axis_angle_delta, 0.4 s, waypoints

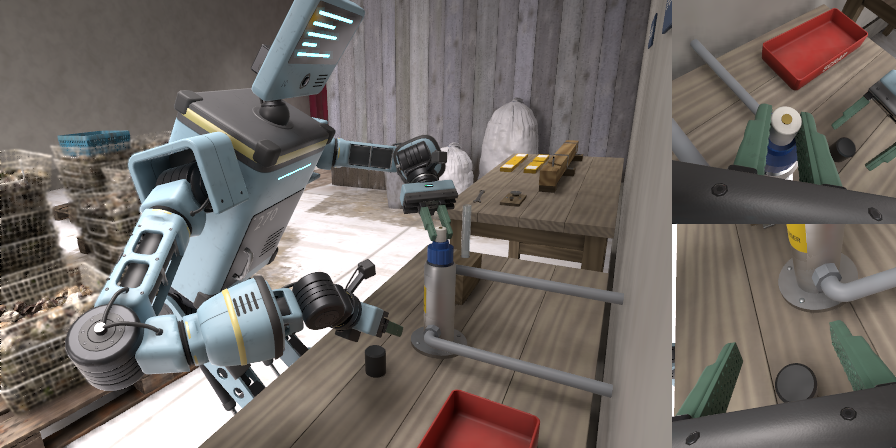R 427 -187 100, 25 76 -60, 95 -30 1, 75. L 524 -64 256, 40 -72 -57, -88 -47 -2, 22. Base. Camera 659 -931 566, -37 88 -31, 93 37 -5

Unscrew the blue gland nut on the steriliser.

right position: 0.1 0.0 0.4; rotation: -0.16 0.69 -0.70 2.1
left position: 0.0 0.0 2.5; gripper: 1.6
base: 0.0 0.0 0.0
